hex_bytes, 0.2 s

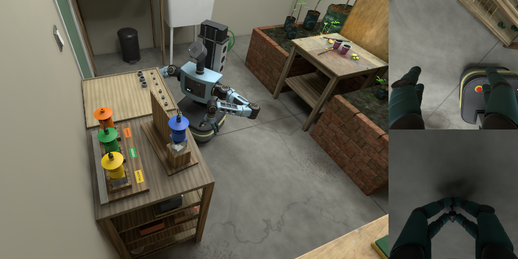R -486 1679 1551, 0 100 0, -56 0 83, 0, tips 18 -9 129, 19 8 129, -19 11 129, -19 -15 131. L 175 1243 1156, 0 100 0, -84 0 55, 112, tips 19 66 131, 19 -66 131, -19 -66 131, -19 66 131. Base. Camera 1708, 4 74 68, 100 -5 0

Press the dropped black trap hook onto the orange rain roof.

7FA7FE62F800800800FFF8008008008007E37ED8007EB7F58008187E7800800800800800800000800800800800800800800800800800800800800800800
